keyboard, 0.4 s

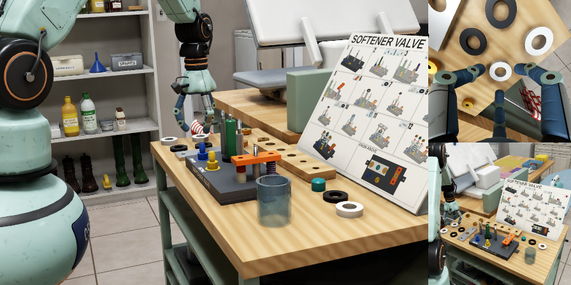R -54 299 1267, 0 100 -1, -46 0 89, 54, tips 0 -35 146, 31 18 146, -31 17 146. Base. Camera 340, -1 26 96, 100 5 0

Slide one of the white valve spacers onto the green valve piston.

> f4 w2 x1
